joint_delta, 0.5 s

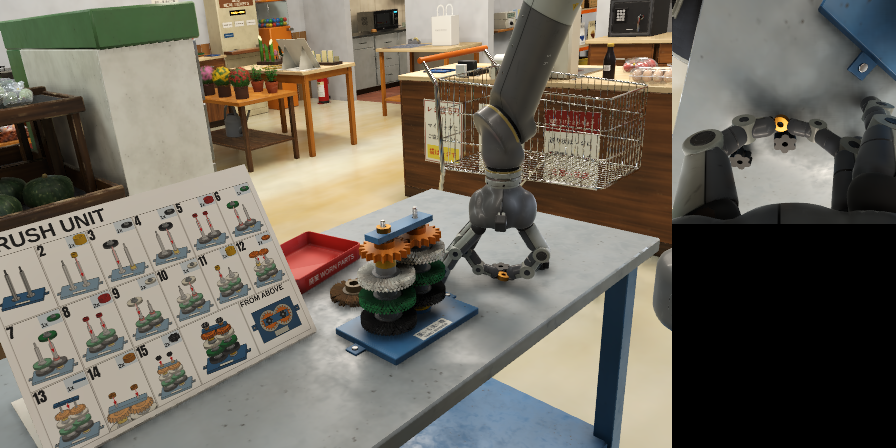R joints -25 31 -18 123 11 33 -58, 494 71 814, 0 1 -100, 75 66 1, 13, tips 0 -23 158, 30 106 171, 0 14 160, -30 111 168. Torso joints 719. Base. Camera -225 771 1306, 83 -43 -35, -49 -87 -9

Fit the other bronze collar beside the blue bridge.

R481470481497465540512487t500503498i500494503m500496498r500497502 B500500500
